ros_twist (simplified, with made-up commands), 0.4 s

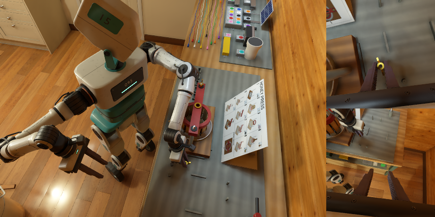R 369 -354 322, 42 27 -87, 55 -84 0, 44. L 545 -15 64, 28 13 -95, 42 -91 0, 20. Base. Camera 765 -428 1178, -39 43 -81, 74 67 0

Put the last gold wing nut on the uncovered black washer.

right_twist: {linear: {x: 0.000, y: 0.000, z: 0.000}, angular: {x: 0.00, y: 0.00, z: 0.00}}
right_gripper: {position: 0.044}
left_twist: {linear: {x: -0.015, y: -0.010, z: 0.222}, angular: {x: 0.00, y: 0.00, z: 0.00}}
left_gripper: {position: 0.000}
cmd_vel: {linear: {x: 0.000, y: 0.000}, angular: {z: 0.000}}
